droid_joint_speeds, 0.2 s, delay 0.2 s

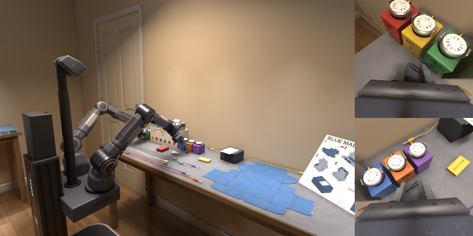R joints -1 42 6 77 -68 46 73, 682 -275 62, 54 -34 -77, -52 -85 0, 42. L joints -6 50 5 74 -72 50 87, 689 231 18, 51 38 -77, 61 -80 0, 38. Torso joints 370. Base. Camera -456 -1138 560, 75 63 -20, 64 -77 1

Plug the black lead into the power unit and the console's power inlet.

[0.00, 0.00, 0.00, 0.00, 0.00, 0.00, 0.00, 0.61, -0.02, 0.03, -0.01, -0.04, 0.01, 0.05, 0.04, 0.71, 0.000, 0.000, 0.000, 0.00]
